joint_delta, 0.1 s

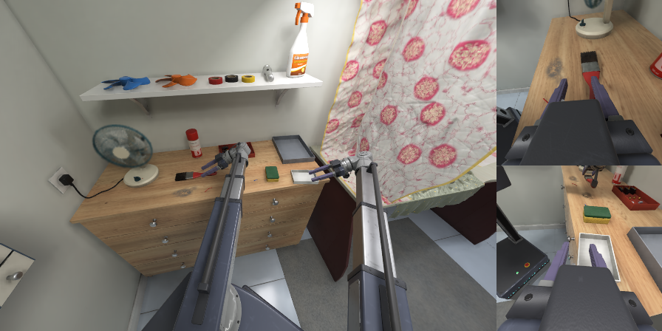R joints -7 192 192 60 -112 -102, 713 108 910, -48 75 -46, 84 54 0, 40. L joints 27 98 98 -61 -104 98, 439 594 907, -61 64 -47, 73 69 0, 47. Torso joints 530. Camera 32 48 1490, 64 42 -65, 55 -84 0

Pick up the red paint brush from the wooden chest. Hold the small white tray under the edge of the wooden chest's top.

R500500500499500500500 L500500500501500500500
